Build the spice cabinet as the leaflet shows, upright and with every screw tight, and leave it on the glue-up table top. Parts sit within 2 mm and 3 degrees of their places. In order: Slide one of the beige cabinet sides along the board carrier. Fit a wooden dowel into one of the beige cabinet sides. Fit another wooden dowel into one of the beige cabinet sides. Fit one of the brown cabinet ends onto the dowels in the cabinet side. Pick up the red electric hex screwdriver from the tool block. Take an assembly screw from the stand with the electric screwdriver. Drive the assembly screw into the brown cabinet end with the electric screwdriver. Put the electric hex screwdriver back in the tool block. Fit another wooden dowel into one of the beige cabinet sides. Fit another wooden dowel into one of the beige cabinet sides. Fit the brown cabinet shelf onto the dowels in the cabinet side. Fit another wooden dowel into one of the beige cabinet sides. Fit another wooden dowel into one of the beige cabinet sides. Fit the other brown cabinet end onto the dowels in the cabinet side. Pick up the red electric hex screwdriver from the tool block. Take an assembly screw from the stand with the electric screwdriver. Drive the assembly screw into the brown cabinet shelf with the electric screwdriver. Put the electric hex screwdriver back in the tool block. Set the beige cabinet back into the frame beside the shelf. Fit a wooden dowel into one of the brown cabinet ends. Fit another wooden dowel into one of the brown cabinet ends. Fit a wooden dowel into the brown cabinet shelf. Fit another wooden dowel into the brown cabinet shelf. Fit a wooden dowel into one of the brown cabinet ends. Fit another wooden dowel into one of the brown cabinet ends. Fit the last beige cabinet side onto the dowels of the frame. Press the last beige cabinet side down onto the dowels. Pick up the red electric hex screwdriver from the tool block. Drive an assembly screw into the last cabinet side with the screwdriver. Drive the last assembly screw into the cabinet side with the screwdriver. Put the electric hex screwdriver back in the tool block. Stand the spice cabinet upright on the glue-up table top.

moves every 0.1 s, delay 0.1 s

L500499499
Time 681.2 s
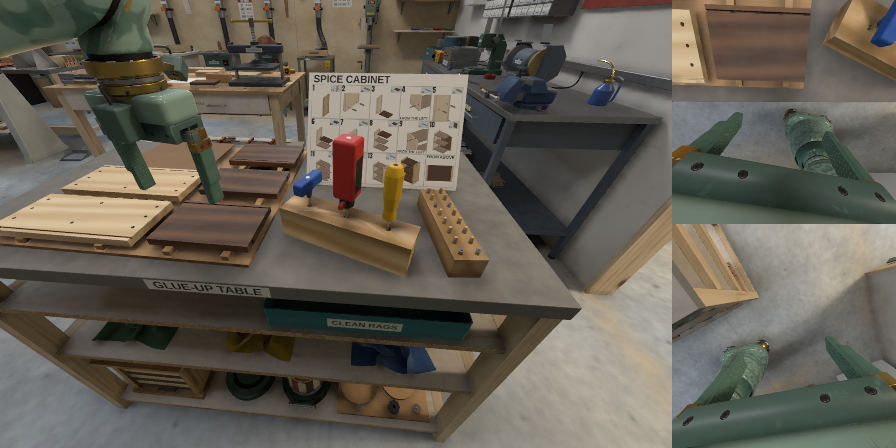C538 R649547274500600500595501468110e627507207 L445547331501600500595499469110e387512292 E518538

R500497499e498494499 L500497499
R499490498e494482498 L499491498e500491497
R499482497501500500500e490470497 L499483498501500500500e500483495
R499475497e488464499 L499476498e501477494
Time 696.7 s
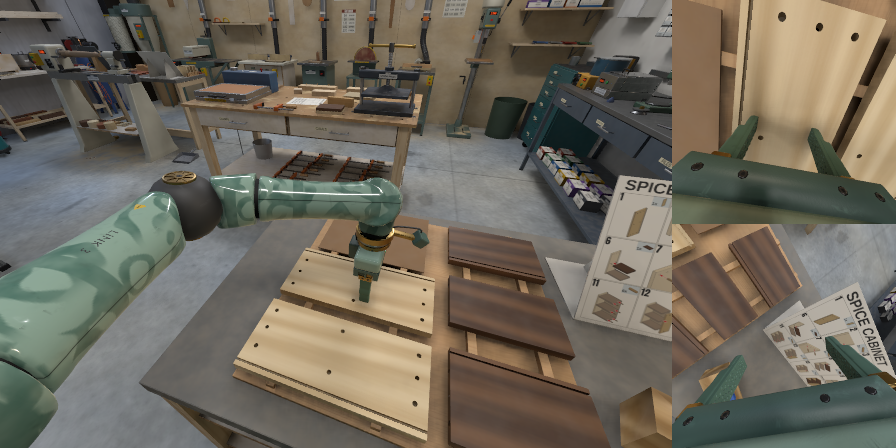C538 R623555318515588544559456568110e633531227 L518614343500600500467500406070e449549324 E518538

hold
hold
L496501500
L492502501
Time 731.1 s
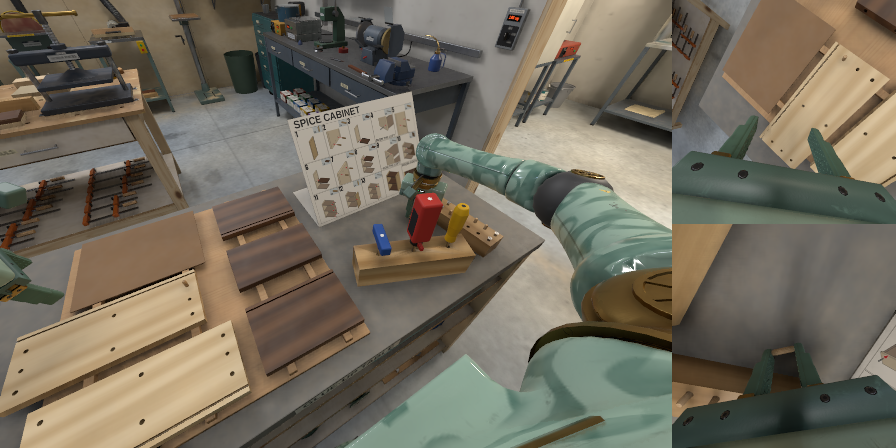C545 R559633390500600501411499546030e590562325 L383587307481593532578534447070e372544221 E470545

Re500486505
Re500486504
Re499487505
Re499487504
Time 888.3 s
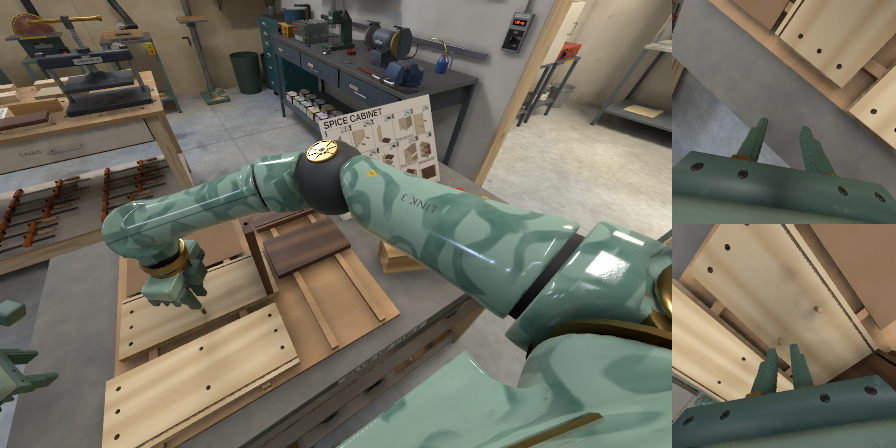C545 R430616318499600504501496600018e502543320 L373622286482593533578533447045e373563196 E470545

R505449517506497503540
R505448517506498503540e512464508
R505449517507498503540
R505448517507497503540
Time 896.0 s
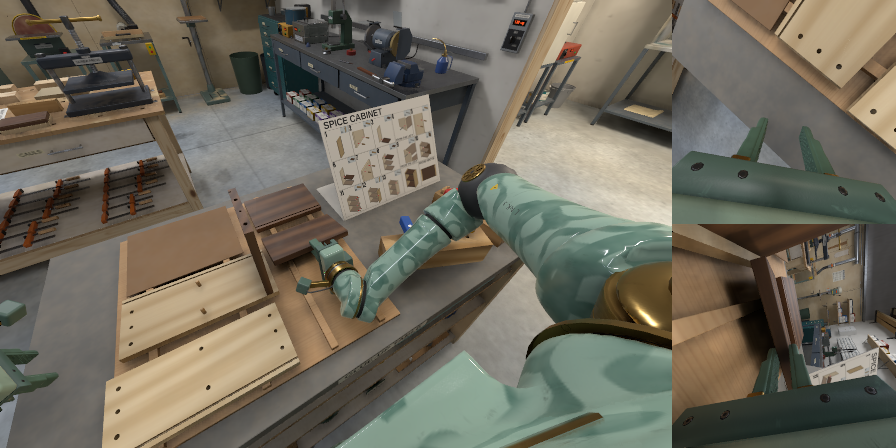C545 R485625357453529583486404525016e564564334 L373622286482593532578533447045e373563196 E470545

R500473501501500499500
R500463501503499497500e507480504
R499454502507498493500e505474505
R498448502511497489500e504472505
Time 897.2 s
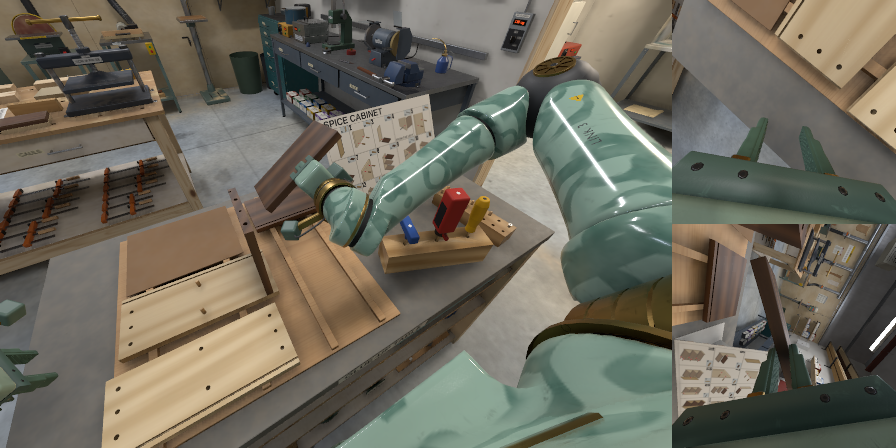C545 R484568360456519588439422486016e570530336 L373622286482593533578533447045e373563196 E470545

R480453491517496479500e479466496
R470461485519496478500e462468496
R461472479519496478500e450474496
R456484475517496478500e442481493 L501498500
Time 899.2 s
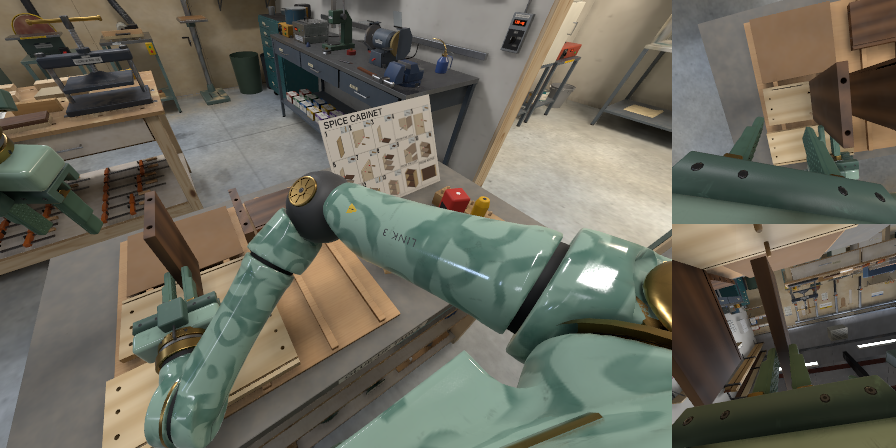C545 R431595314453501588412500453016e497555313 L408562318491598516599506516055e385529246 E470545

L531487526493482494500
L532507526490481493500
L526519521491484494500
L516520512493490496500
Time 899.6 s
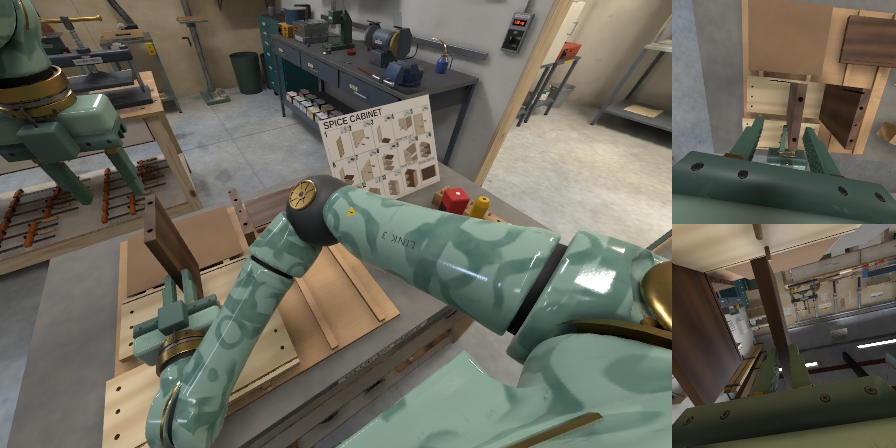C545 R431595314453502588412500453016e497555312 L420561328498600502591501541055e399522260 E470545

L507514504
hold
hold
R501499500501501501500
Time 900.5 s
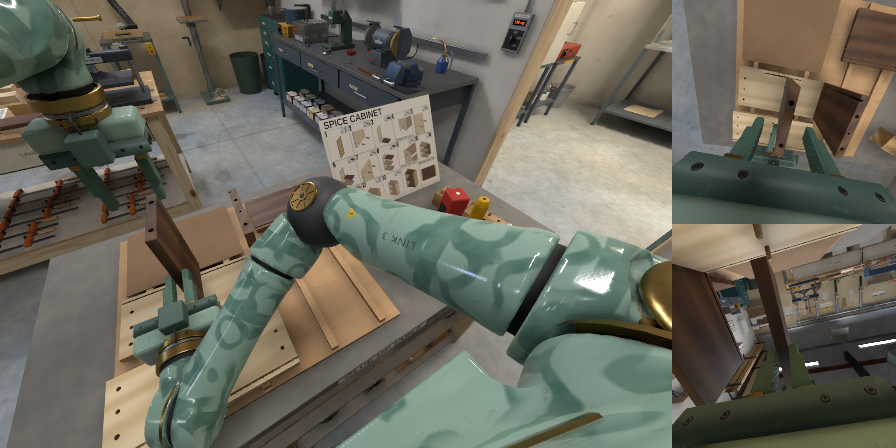C545 R431595314453501588411499453016e497556313 L422565330499600499590501544055e402524262 E470545

R500500499501499500500e518531507
Re522537506
R501499500501500500500e521536502
R501499500e520534498
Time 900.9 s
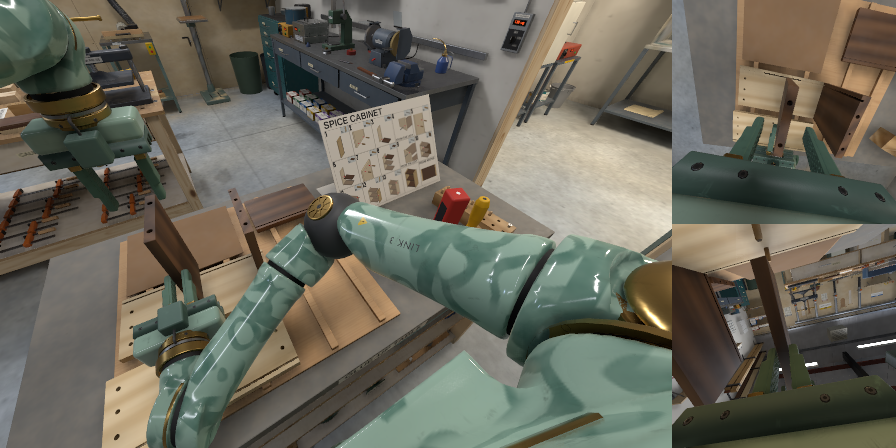C545 R431595314453501588412500453016e505569314 L422565330499600499590501544055e402524262 E470545

Re519532495
Re518531493
R501500499e518531490
Re517530488
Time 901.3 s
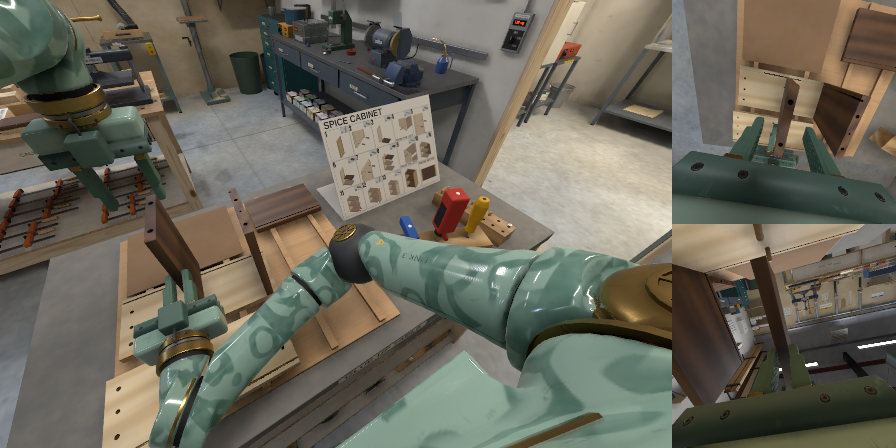C545 R431595314453502588412500453016e512583311 L422565330499600499590501544055e402524262 E470545

Re515526487
hold
hold
hold
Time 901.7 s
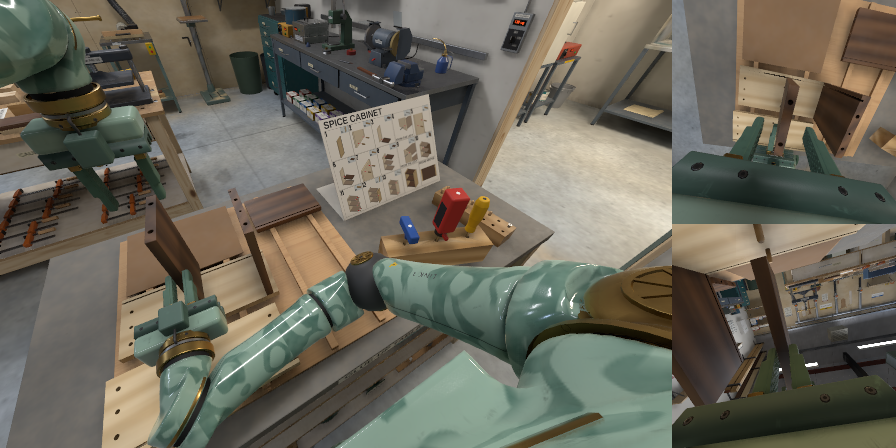C545 R431595314453501589411500453016e516589308 L422565330499600499590501544055e402524262 E470545

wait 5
R501498499
hold
hold
hold
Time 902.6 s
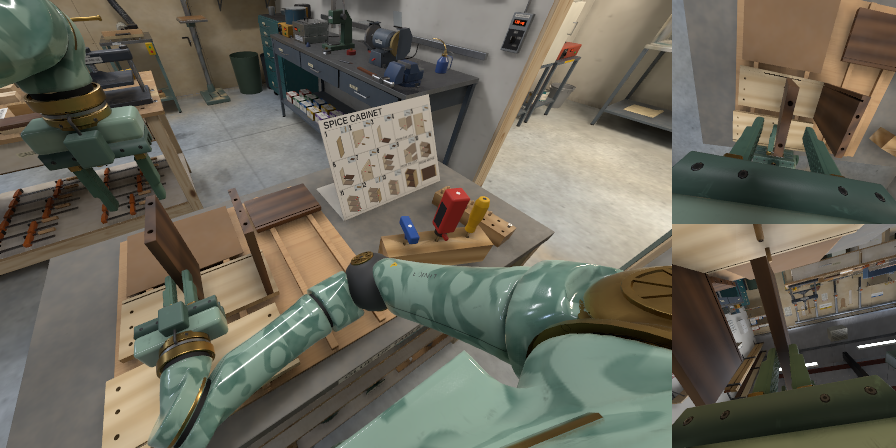C545 R431595314453501588412499453016e516589308 L422565330499600499590501544055e402524262 E470545

L500504502500499500500
L500510505499499499500
L500517506499499499500
L499521506499499499500
L499523503500499499500
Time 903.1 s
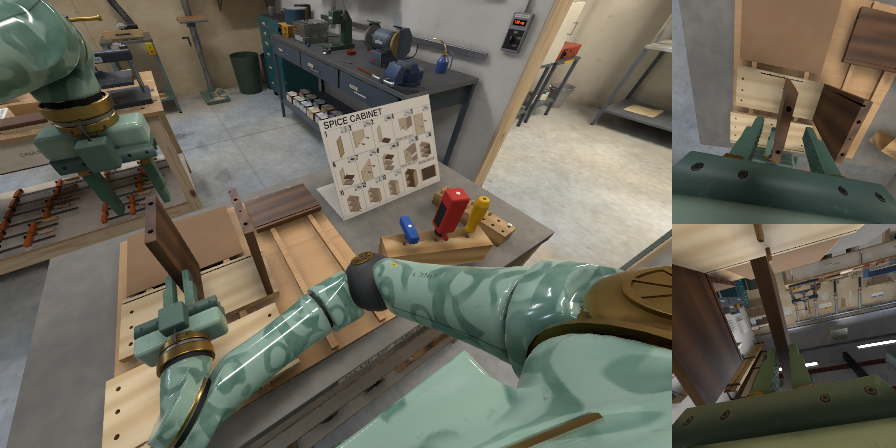C545 R431595314453501589411499453016e516589308 L422570332500600498589501545055e403528264 E470545

L501523501e497519500
L501519499
L501513499
L500506499
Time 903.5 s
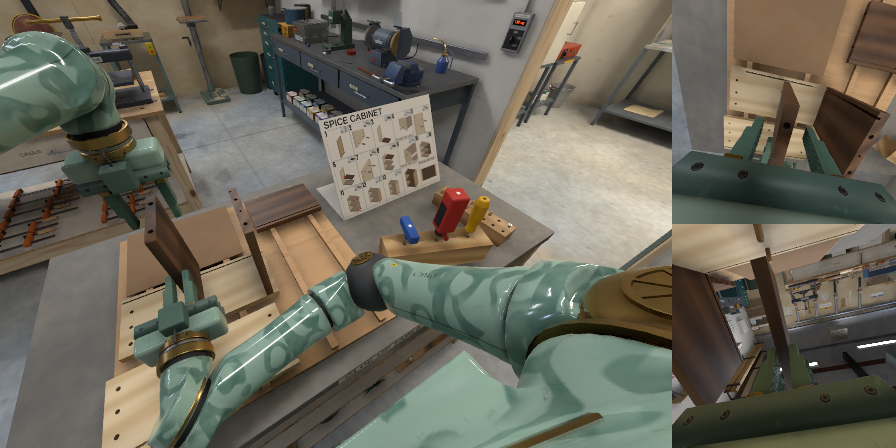C545 R431595314453501588412499453016e516589308 L422579332501600498589500546055e402534264 E470545

hold
hold
L501499500500500500460
L501500500500500500460
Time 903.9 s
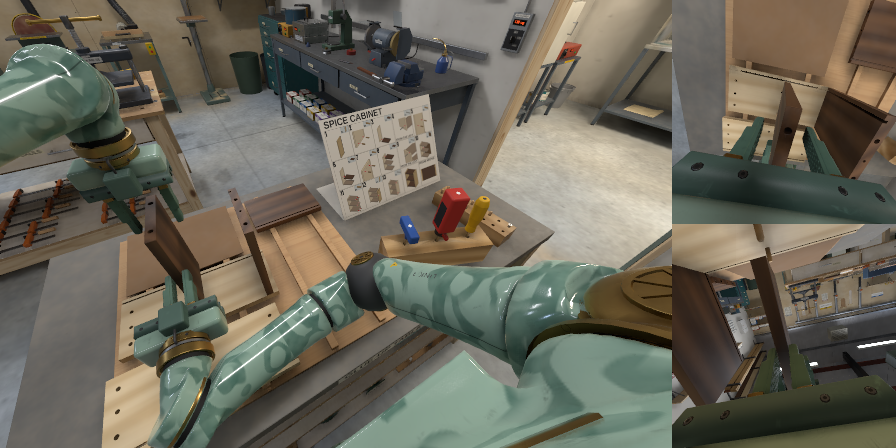C545 R431595314453501588412499453016e516589308 L422580332501600498589500546054e402534264 E470545

L501500499500500500460
hold
R500499499500500500535 L500499499
hold
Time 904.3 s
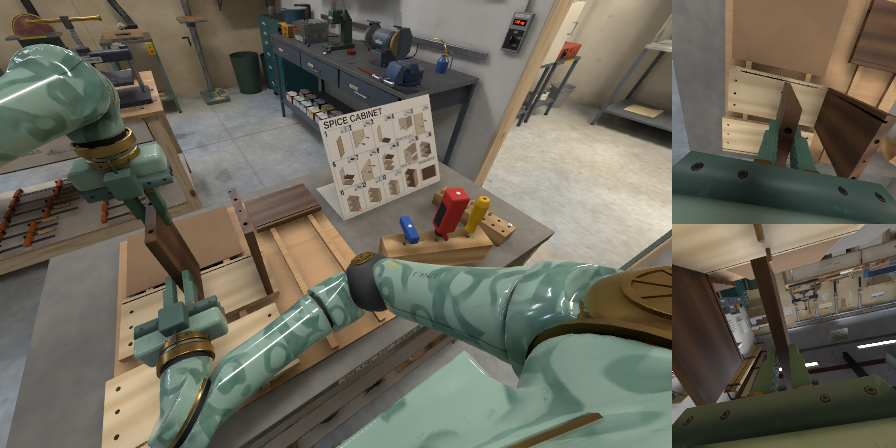C545 R431595314454501589411499454016e516589308 L422581332501600498589500546016e402534264 E470545

hold
hold
hold
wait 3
L501498500
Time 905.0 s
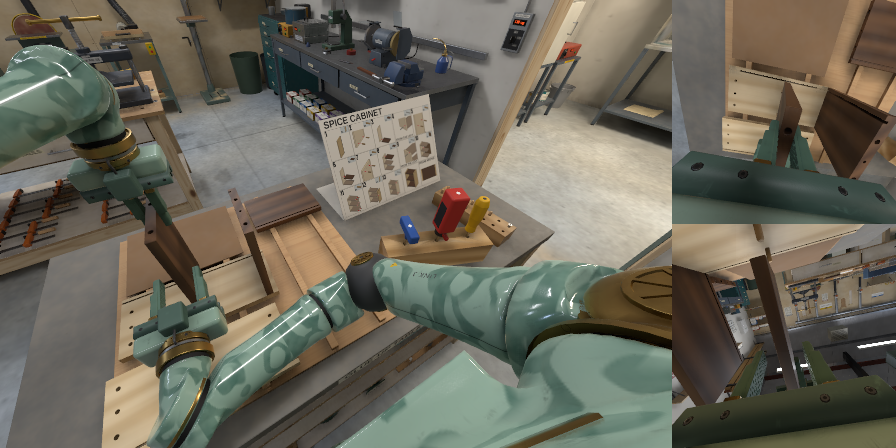C545 R431595314454501589411499454051e516589308 L422581332501600498589500546016e402534264 E470545

hold
hold
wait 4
L500500496
L500501493501499501500
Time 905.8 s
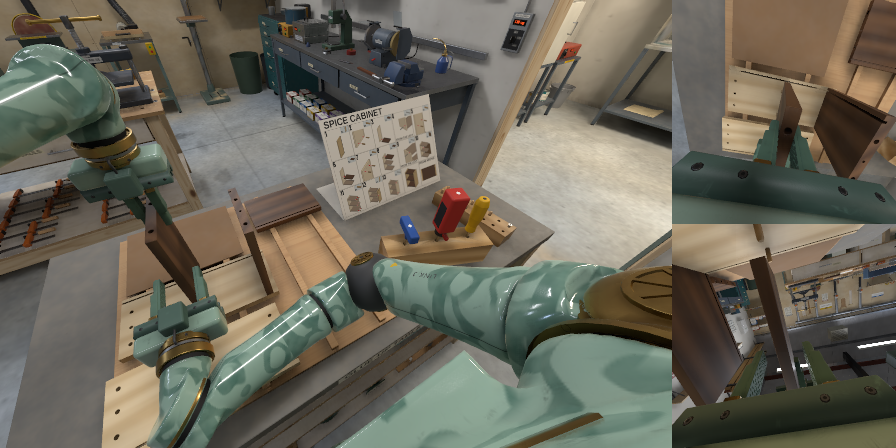C545 R431595314454501589411499454051e516589308 L422581332501600498589500546016e402534264 E470545

L499502492
L500502492501500501500
L500502495
L501500498500500500500
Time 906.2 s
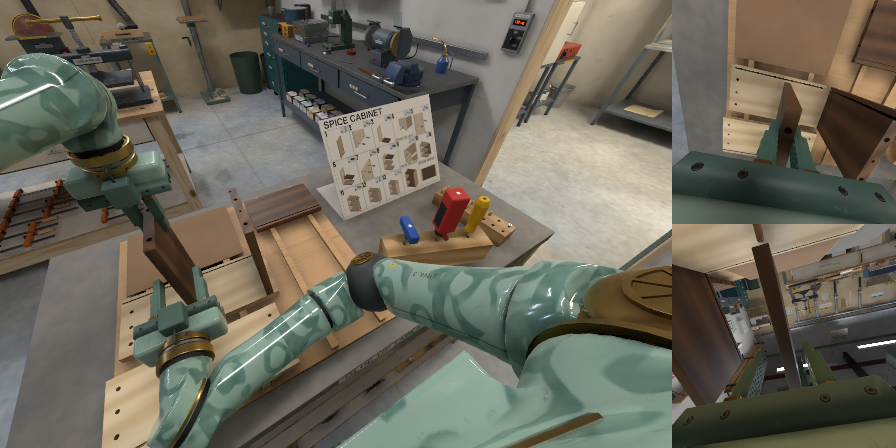C545 R431595314453501589411499454051e516589308 L422582329499600500589501546016e398535262 E470545

hold
hold
L500498499
hold
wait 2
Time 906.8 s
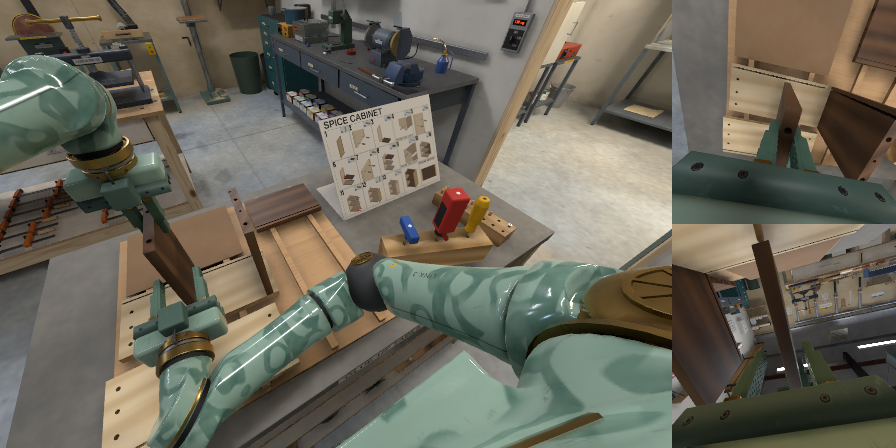C545 R431595314454501589411499454051e516589308 L422582329500600500589500546016e398535262 E470545

R500500500 L501500499
R499502502500499500500 L500502500501499500500
R498503502 L500504500
R498504503 L500504499
R498504502 L500504499
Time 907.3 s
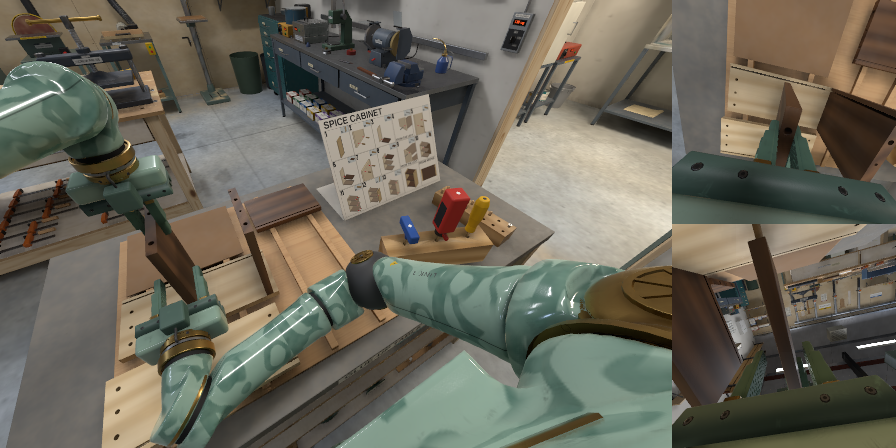C545 R430596315453501588412499453051e516589308 L422584329500600501588500547016e398536261 E470545

R499504502501499500500 L500504499
R499504502 L501504500
R498504503 L501504500
R498504502 L500506500
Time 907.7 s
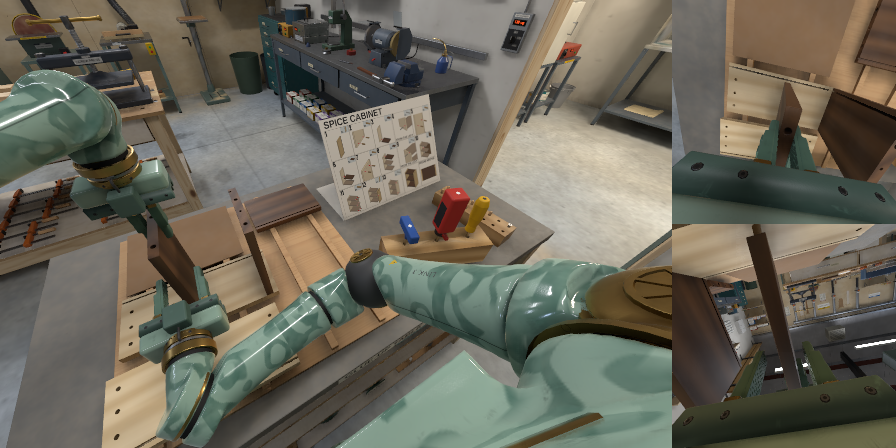C545 R429598316452500588412500452051e516588309 L422586329500600500588500547016e398537262 E470545

R498504502 L500507499
R498504503500499500500 L500509500
R497504503 L500511500
R498505503 L500512500
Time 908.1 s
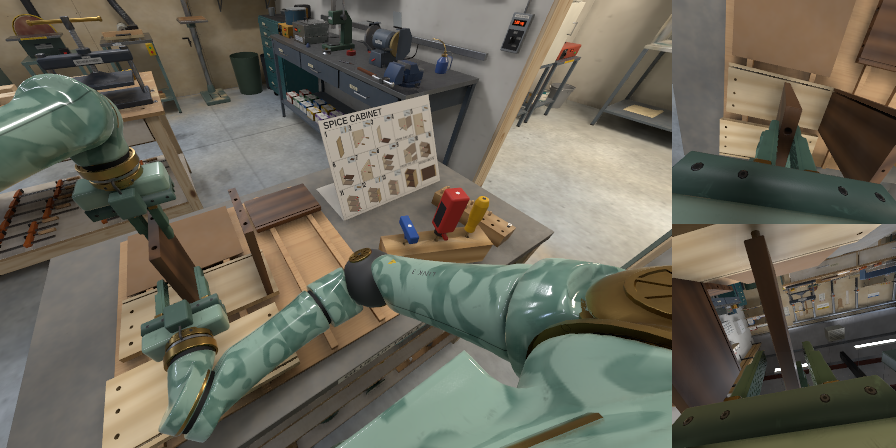C545 R428600318451500587413500451051e515588309 L421586330500600500588500547016e398538262 E470545

R497504503 L500514500
R497504504500499500500 L500515500
R497504504 L501517500
R500499500500500500500 L500500500500500500500
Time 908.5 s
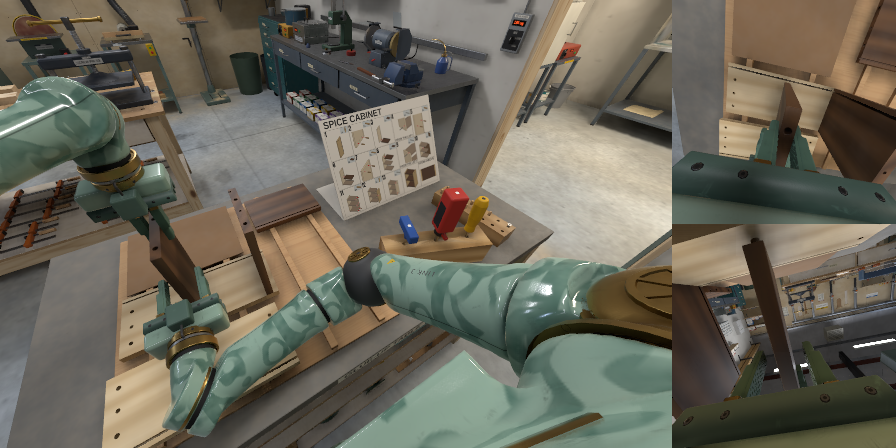C545 R427602319451500587413500451051e515587310 L421587330500600500588500547016e398538262 E470545

hold
hold
hold
hold
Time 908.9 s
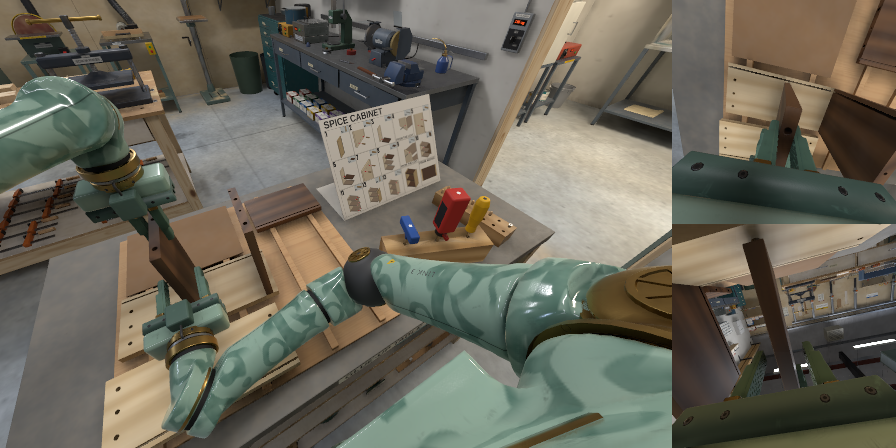C545 R427601318451500587413500451051e515588309 L421587329500600500588500547016e398538261 E470545

hold
R496499507500502500500 L502499499
R491499514500503501500
R489500518
R490500518500501500500
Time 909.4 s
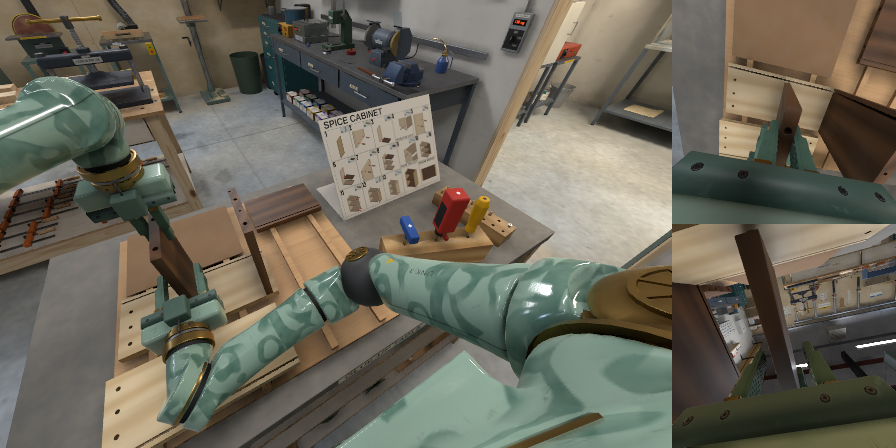C545 R425601322453500588412499453051e513586309 L422587329499600500588501547016e398538261 E470545

R495499512
R499499504
hold
R501500499500500500460
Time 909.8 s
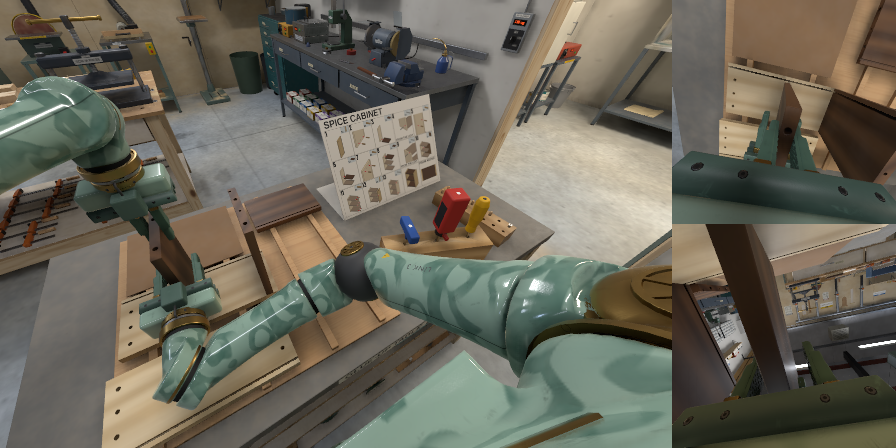C545 R423601326454500589411499454051e512584310 L422587329499600500588501547016e398538261 E470545

R501499499500500500460
R501499499500500500462
hold
L501499499
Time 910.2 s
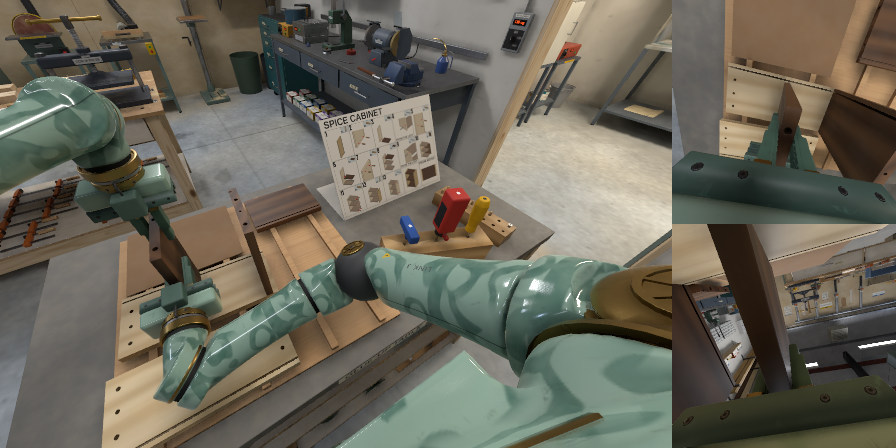C545 R423601326453500588412499453016e512584310 L422587329499600500588500547016e398538261 E470545

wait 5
R501501500 L501500499
R501503500 L501503499
R501505500 L501505499
R501508500 L501508499
R500510500 L501510499
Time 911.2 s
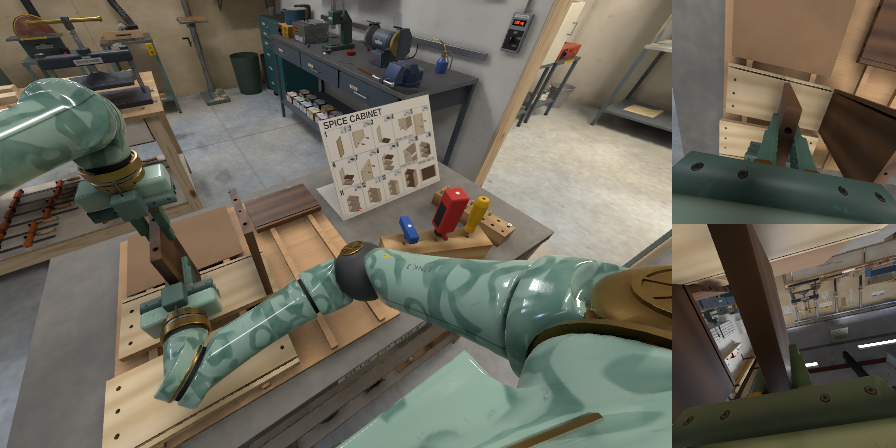C545 R422601327453499588412499453016e512584310 L421587330499600501588501547016e398538262 E470545

R500513500 L500512500
R500514500 L500514500
R500515500 L500515500
R500517500 L500516500
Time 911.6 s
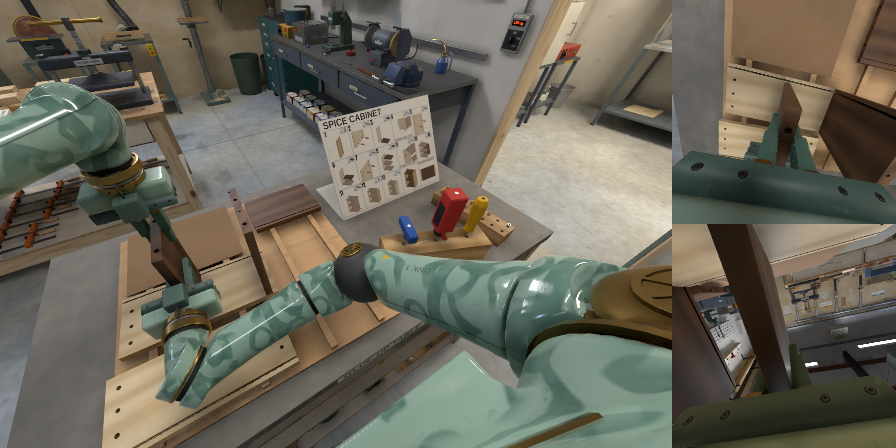C545 R422602327453499588412499453016e511585310 L421588330499600501588500547016e397539262 E470545

R500518500 L500518500
R500519500 L500519500
R500519501 L500519501
R498502502500500500500 L498502503500500500500
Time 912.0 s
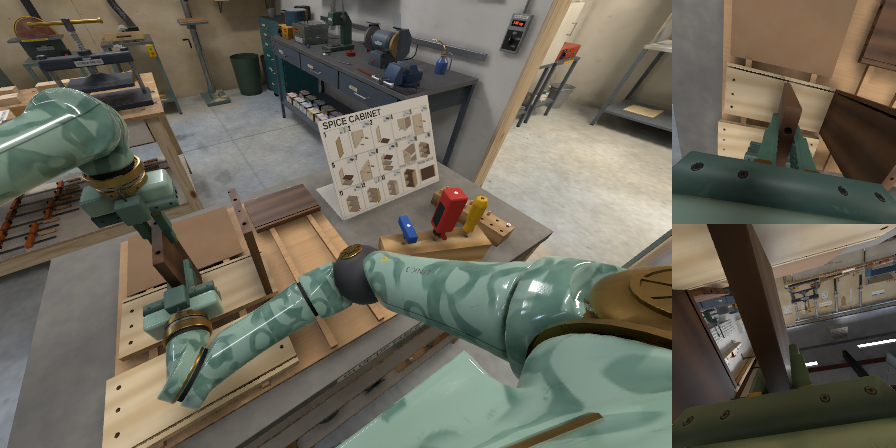C544 R422603327453499588412499453016e511585310 L421590330499600501588500547016e397540263 E470545

R499501501
L498501502500500500500
R501501499500500500500
hold
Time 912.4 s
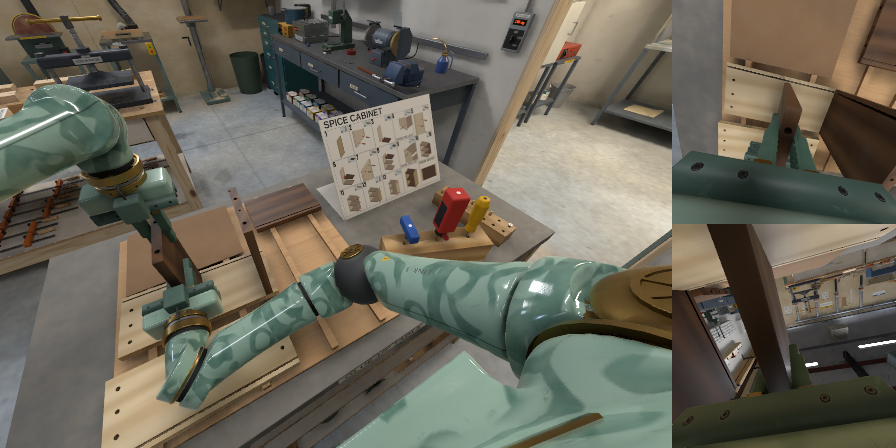C545 R422603327454499589411500454016e512585309 L421589330499600500589500546016e398539262 E470545

hold
R500500500
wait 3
R500500500500500500524 L500501500500500500524
hold
